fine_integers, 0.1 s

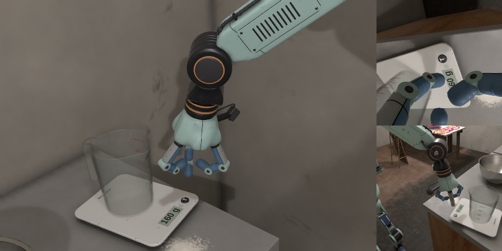R 556 267 96, 27 2 -96, -74 64 -19, 10, tips 0 0 146, 17 10 108, -17 10 109. Camera 72 748 545, 63 -63 -45, -74 -67 -8
55625,26719,9619,-12215,26077,-1400,1004,0,-36,14629,1673,959,10838,-1689,957,10856

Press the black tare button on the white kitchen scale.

56758,27004,7742,-13884,24702,-1610,978,0,-39,14626,1676,970,10885,-1696,965,10849
